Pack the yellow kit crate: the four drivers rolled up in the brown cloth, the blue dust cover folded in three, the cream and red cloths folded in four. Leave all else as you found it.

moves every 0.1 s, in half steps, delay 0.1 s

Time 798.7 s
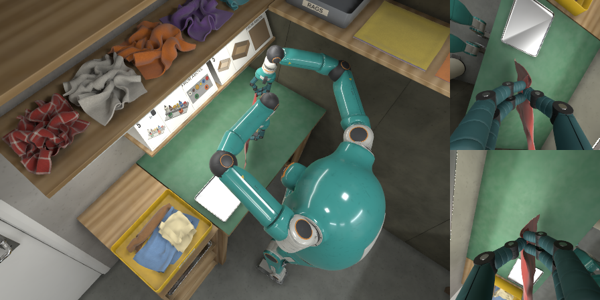C560 R543785498480598503597520485000t500494643i512505645m488506645e627750495 L533786436480598503406480528000t500505645i512493645m488495647e504733372

R463480500500480503500 L504478495497490500500
R462484498500480503500 L499482494498492499500
R460486494500482503500 L497484493498494499500
R459486488500484503500 L496486492498494499500
R461488486500484503500 L494488491498496499500
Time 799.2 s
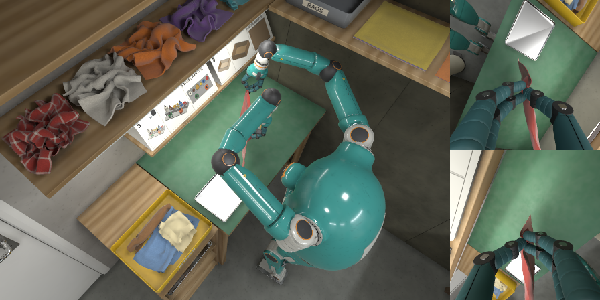C560 R533780497478597500597522502000t500494643i512505645m488506645e617748493 L534780434480598500404480520000t500505645i512493645m488495647e505729372

R461490486500484503500 L493492490497496498500
R462490485500486503500 L494492488497496498500e498484489
R462492485500486503500 L492492487498496499500e501478486
R462494485500486503500 L491492489498496499500e499480484
R461494482500488503500 L491494489498496499500
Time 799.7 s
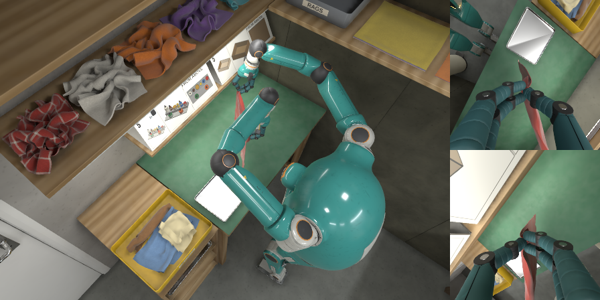C560 R522778493476597496596525516000t500494643i512505645m488506645e607748490 L532778431481598498403482517000t500505645i512493645m488495647e505726369

R461500482499488502500 L491500486
R461494482500488503500 L489496487498498499500
R463496483500488503500 L491496489498496499500
R469498485502490501500t500511495 L493498490
R478500489500492500500 L496500492498498499500
